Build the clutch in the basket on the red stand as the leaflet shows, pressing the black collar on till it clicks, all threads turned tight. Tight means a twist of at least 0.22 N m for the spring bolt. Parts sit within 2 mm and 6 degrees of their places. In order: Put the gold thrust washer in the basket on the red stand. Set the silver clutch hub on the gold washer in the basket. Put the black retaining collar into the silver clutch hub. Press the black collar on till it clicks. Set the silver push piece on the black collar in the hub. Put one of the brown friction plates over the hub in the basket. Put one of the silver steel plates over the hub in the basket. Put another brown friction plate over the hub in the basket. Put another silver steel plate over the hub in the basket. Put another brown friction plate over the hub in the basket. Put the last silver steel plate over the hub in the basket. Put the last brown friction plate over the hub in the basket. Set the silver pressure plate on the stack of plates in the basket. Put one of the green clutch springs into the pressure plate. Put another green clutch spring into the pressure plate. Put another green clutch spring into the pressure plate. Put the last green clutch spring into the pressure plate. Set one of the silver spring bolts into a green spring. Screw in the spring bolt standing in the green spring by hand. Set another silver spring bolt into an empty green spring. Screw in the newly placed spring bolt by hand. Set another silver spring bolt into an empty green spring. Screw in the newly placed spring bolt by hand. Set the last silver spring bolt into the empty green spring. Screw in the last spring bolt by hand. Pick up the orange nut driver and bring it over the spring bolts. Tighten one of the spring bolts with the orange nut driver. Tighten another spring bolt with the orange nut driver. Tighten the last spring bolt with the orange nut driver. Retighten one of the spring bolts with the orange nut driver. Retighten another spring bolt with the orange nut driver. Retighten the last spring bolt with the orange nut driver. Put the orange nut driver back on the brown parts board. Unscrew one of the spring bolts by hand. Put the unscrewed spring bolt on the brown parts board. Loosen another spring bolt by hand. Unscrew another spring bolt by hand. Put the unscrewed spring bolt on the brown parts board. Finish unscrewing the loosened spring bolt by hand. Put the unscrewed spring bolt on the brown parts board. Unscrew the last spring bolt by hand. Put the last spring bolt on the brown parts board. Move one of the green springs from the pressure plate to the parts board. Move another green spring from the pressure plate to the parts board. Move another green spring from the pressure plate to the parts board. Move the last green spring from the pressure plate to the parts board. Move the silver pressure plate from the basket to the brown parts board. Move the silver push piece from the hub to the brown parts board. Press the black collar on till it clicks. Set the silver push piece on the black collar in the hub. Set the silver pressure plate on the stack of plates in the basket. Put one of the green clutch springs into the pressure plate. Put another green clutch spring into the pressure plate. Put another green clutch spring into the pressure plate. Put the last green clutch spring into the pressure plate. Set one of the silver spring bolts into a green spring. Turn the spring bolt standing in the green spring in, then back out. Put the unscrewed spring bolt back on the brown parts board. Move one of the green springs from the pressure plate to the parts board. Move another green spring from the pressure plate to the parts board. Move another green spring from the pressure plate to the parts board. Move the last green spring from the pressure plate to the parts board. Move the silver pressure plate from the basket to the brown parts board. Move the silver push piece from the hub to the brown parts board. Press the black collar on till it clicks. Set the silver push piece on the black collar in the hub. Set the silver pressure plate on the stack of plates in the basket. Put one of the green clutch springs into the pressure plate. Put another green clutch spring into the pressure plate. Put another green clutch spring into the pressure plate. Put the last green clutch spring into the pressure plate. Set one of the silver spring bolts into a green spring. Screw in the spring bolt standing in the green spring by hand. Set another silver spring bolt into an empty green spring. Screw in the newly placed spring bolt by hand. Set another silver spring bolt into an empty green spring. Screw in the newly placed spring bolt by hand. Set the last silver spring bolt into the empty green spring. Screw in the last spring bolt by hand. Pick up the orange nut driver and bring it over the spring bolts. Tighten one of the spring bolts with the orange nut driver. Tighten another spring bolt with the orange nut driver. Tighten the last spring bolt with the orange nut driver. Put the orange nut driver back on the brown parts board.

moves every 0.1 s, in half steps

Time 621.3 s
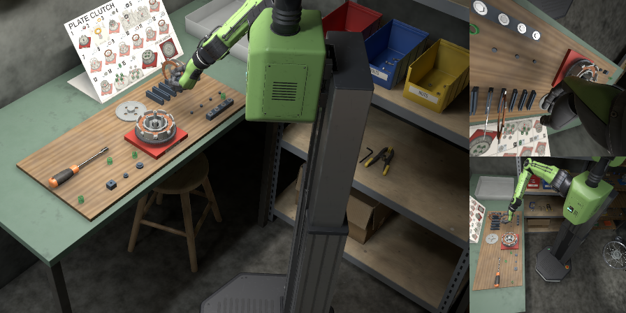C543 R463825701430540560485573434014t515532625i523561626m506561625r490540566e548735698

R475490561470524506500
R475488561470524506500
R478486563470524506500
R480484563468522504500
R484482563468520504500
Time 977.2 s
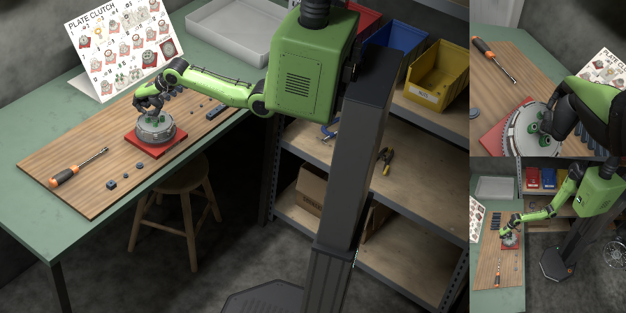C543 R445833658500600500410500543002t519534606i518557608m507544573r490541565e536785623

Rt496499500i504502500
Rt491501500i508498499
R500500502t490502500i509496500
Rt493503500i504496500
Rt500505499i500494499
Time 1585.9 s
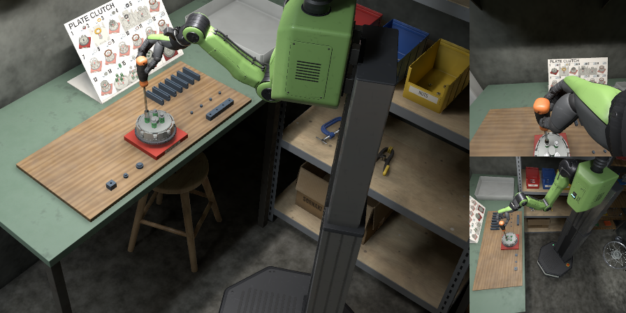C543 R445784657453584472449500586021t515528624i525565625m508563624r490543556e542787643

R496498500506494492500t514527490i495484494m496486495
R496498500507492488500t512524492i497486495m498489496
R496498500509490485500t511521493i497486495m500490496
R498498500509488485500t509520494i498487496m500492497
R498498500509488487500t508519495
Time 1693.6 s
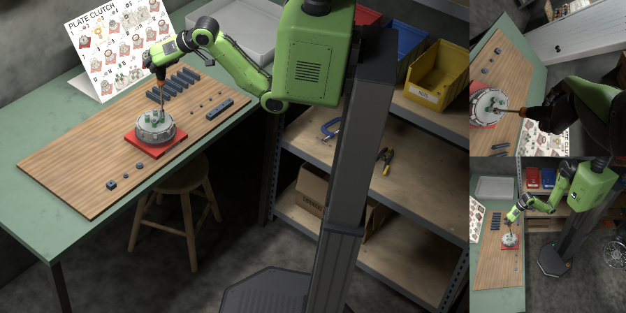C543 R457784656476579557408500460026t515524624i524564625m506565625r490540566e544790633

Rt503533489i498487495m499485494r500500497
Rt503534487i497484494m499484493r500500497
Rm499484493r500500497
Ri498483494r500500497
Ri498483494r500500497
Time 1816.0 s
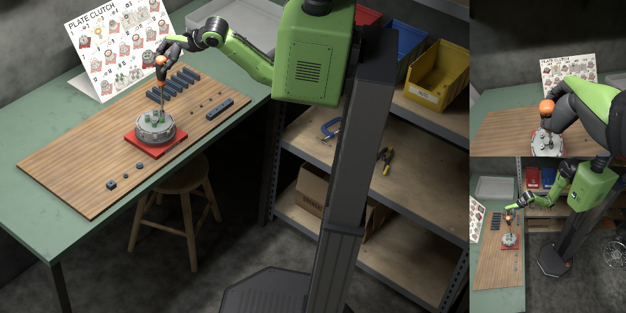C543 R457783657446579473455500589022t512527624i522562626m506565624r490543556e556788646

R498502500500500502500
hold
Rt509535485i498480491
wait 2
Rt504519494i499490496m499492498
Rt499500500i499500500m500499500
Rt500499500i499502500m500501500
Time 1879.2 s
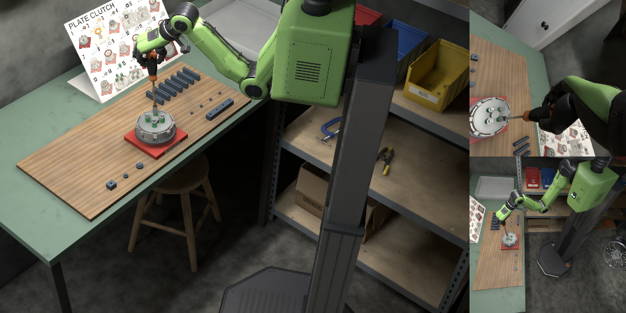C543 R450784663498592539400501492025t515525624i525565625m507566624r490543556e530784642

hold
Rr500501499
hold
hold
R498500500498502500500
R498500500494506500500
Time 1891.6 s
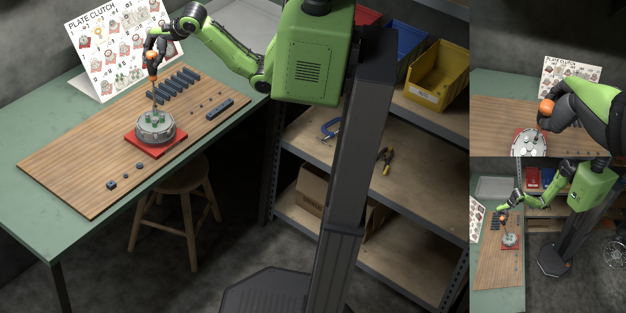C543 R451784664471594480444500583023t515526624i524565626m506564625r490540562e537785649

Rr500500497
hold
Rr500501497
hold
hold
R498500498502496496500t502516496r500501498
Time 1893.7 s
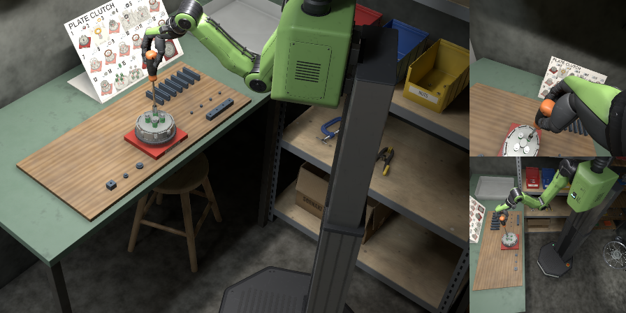C543 R450783664481597484435500576023t517526625i524565626m506563625r489543556e533783649

R502500500494508506500
R502500500494508506500t499519495i498489497
R502500500496508506500
R500500500496506506500
hold
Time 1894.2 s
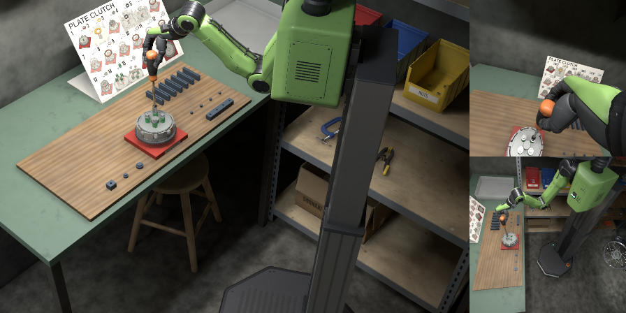C543 R451783664475595482441500581023t515526625i524565626m506563625r489543556e536784649

hold
hold
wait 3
R500492500500502500500
R500482500
R500466500
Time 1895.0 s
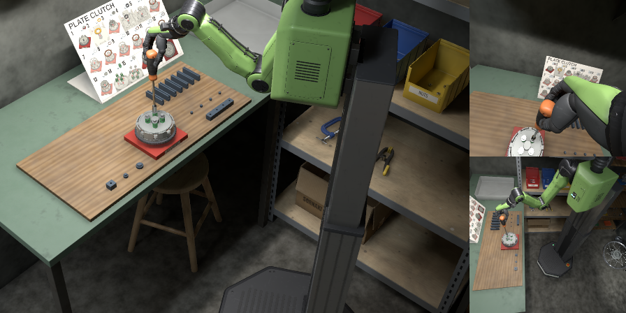C543 R451782664475595481442501582023t514526625i524565626m506563626r489543556e535784649

R500452498500502502500
R502448496
R504452496
R502468498
Rt503519494i499491497m500492496
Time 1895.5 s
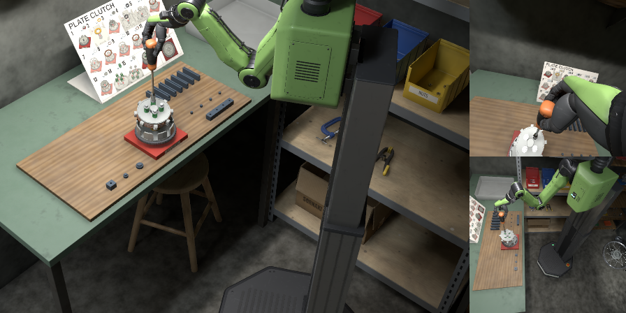C543 R450773664474595482443500582023t512525625i524564626m506563626r489543556e529781651

R502496500500500500500
hold
Rt505520494m500492497
hold
R500494496
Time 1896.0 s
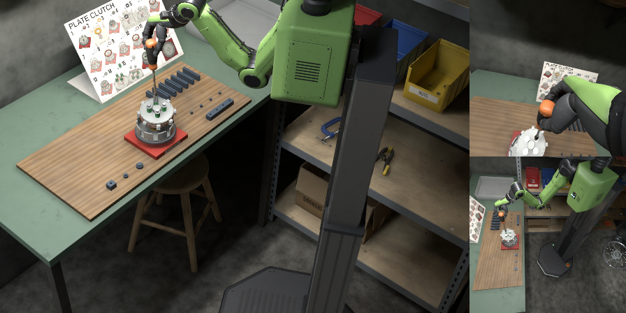C543 R451773664474595482443500582023t514526624i524564626m506563625r489543556e529781651

hold
hold
R500494496t505519495
hold
hold
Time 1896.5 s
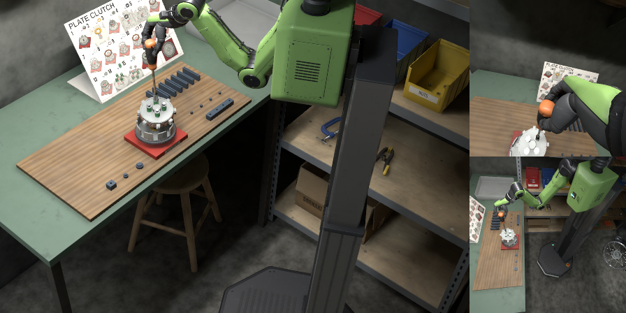C543 R450773664473595482443500582023t514526625i524564626m506563625r489543556e529781651

hold
hold
hold
hold
hold
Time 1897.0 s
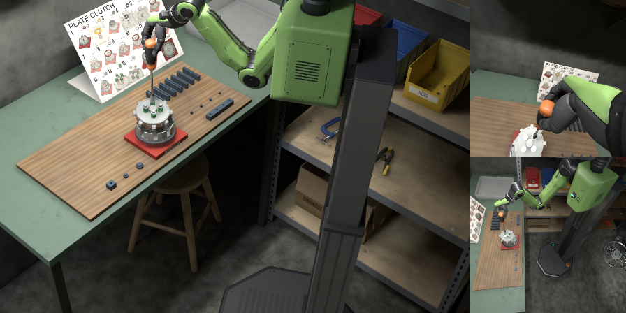C543 R450773664473595482443500582023t515526625i524564626m506563625r489543556e529781651

hold
hold
R504494496t505520494
hold
R504494496
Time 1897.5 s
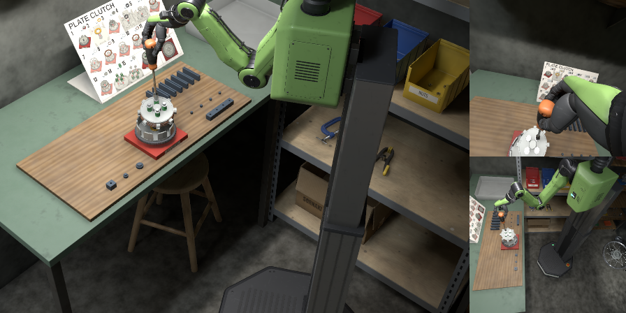C543 R451773664473595482443500582023t515526625i524565626m506563625r489543556e529781651

hold
hold
hold
hold
hold
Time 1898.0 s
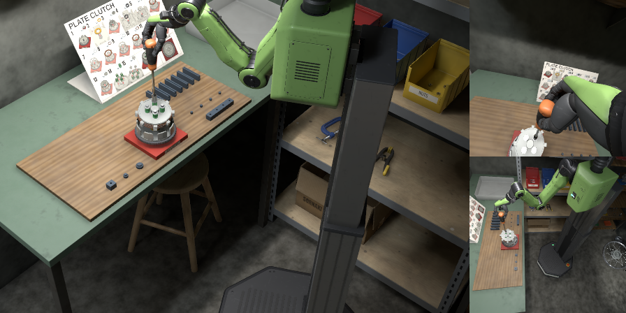C543 R451773664473595482443500582023t516526625i524565626m506563625r489543556e529781651

hold
hold
hold
hold
hold
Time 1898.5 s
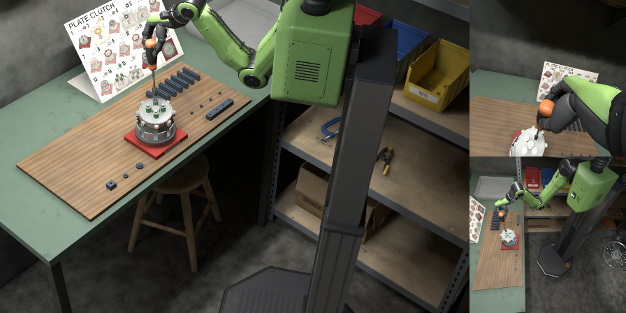C543 R451773664473595482443500582023t516526625i524565626m506563625r489543556e529781651

hold
hold
hold
hold
hold
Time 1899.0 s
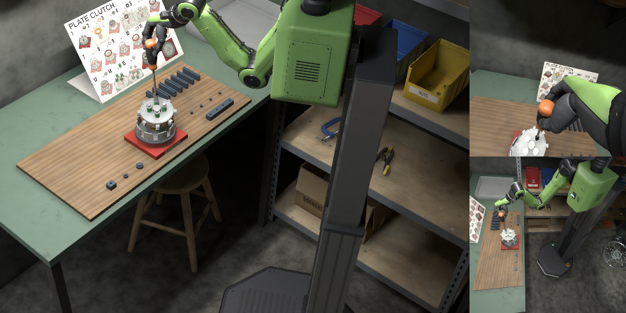C543 R451773664473595482443500582023t516526625i524565626m506563625r489543556e529781651

hold
hold
hold
hold
hold
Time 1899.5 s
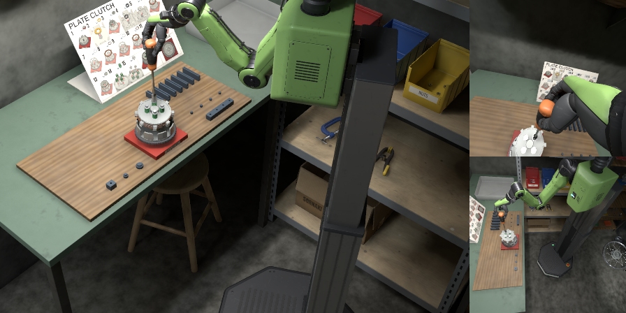C543 R451773664473595482443500582023t516526625i524565626m506563625r489543556e529781651

hold
hold
hold
hold
hold
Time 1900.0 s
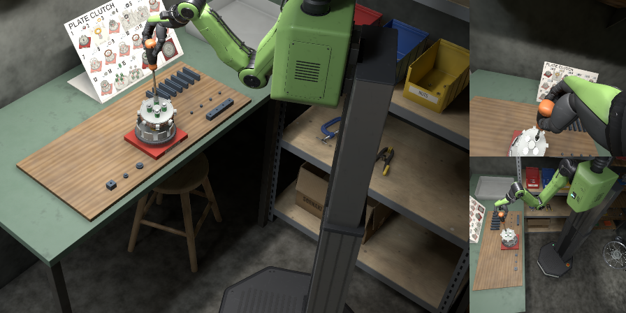C543 R451773664473595482443500582023t516526625i524565626m506563625r489543556e529781651

hold
hold
hold
hold
hold
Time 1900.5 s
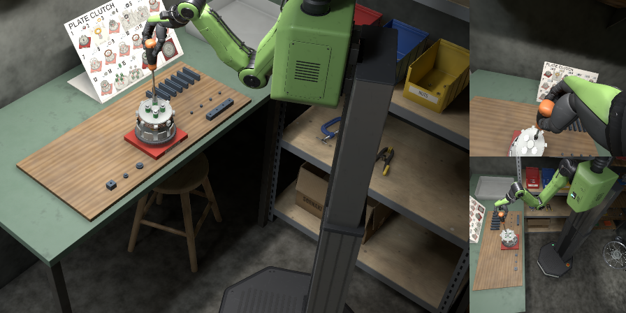C543 R451773664473595482443500582023t516526625i524565626m506563625r489543556e529781651

hold
hold
hold
hold
hold
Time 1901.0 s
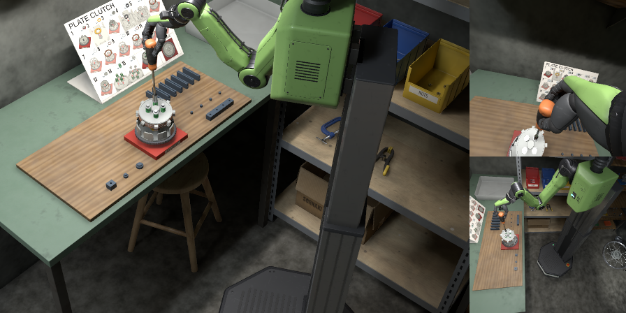C543 R451773664473595482443500582023t516526625i524565626m506563625r489543556e529781651

hold
hold
R500496496498500500500
R500496494
R502494492498500502500
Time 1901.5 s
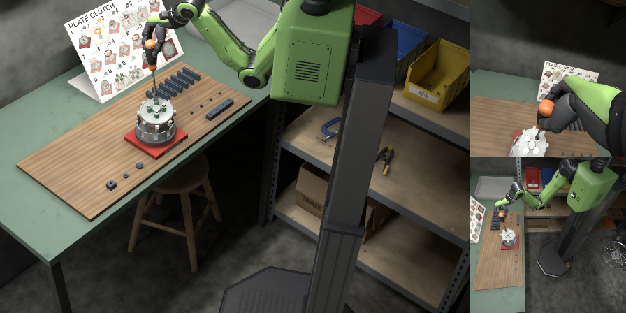C543 R450773663473595481443500582023t516526625i524565626m506563625r489543556e529781651

R501492490
R501494488496500502500
R501494488496500502500
R501496490498500504500
R501494490498500504500
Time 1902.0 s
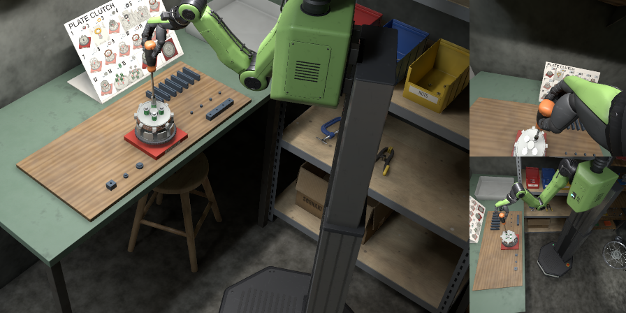C543 R450773662471594480443500582023t516526625i524565626m506563625r489543556e530782649

R501494490
R501494490498500502500
R501494490498500502500
R501494490498500502500
R501494490498500502500
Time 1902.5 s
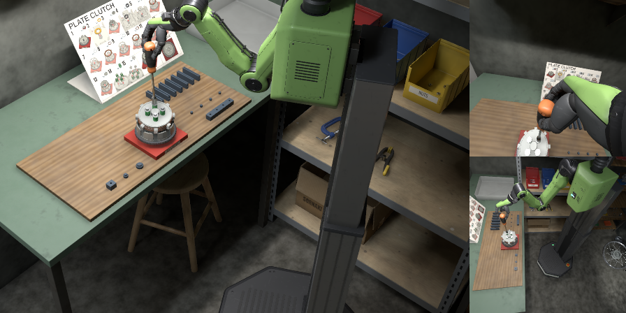C543 R450773660469593479443500582023t516526625i524565626m506563625r489543556e530783648

R502494492498500502500
R502494494498500502500
hold
hold
hold
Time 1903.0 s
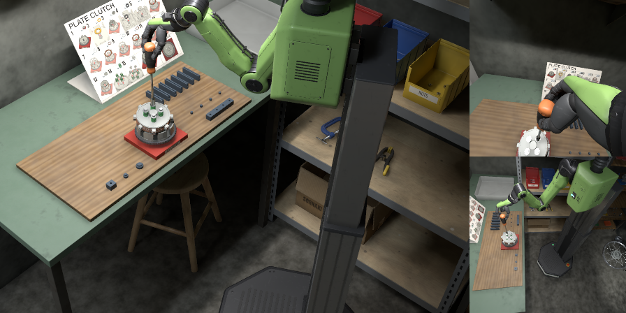C543 R450773659468592478443500582023t516526625i524565626m506563625r489543556e531783648

hold
hold
hold
hold
hold
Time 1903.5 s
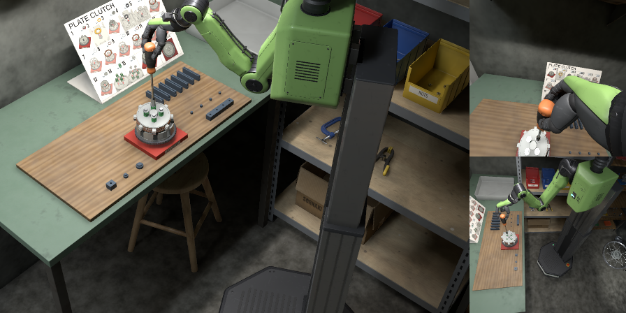C543 R450773659468592478443500582023t516526625i524565626m506563625r489543556e531783648

hold
hold
R500498498
R500502498
R502504498
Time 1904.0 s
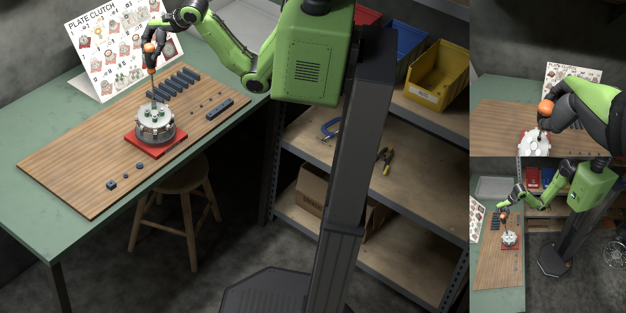C543 R450774659468592478443500582023t516526625i524565626m506563625r489543556e531783648

R502504498
R502504498
R502504496
R502502496
R500502498
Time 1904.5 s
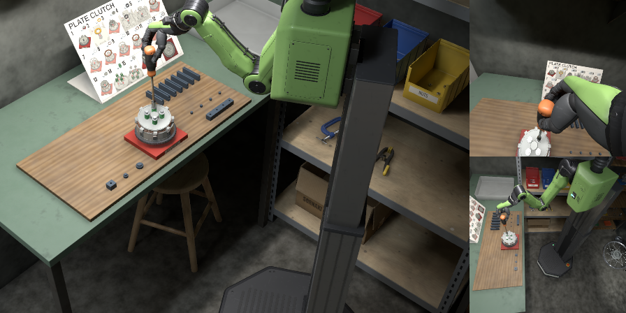C543 R450776659468592478443500582023t516526625i524565626m506563625r489543556e533784647

hold
Rt503520495i498490497m500493498
R502494496
hold
hold
R504496496
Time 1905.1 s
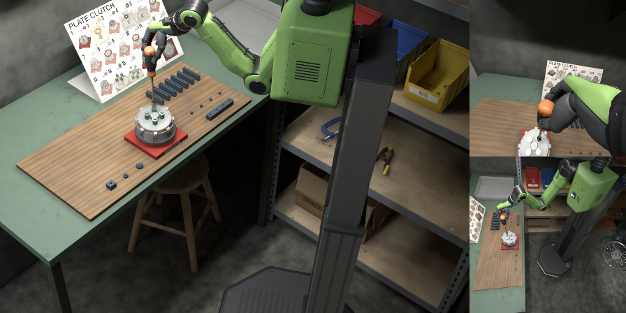C543 R450777660468592478443500582023t515526625i524565626m506563625r489543556e533784647

hold
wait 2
R502498496
R502500496
R502502496
R500502498
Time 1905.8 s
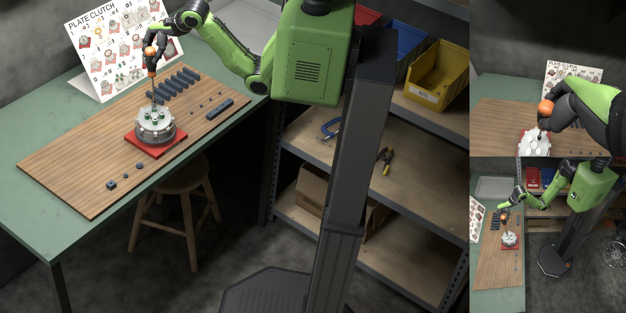C543 R451777659468592478443500582023t515526625i524565626m506563625r489543556e534784647

R500504498
R500506498
hold
hold
hold
